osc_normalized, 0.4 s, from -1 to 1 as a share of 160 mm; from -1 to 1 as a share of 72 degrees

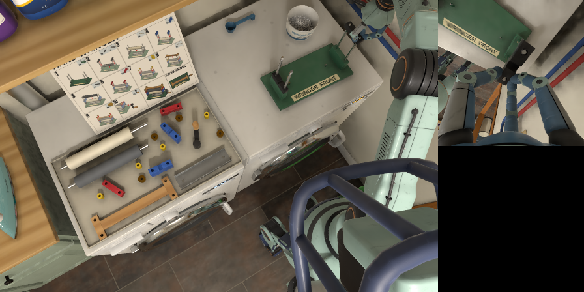R 467 -379 196, 2 3 -100, 0 -100 -3, 9, tips 0 -25 145, 2 5 143, -5 5 144. Base. Camera 133 353 1125, 25 -14 -96, -50 -86 0

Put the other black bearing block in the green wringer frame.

[-0.005, 0.005, -0.119, -0.005, -0.122, 0.007, 0.90, 0.000, -0.039, 0.026, 0.045, 0.031, 0.051, -0.050, 0.025, 0.051, 0.000, 0.000, 0.000]
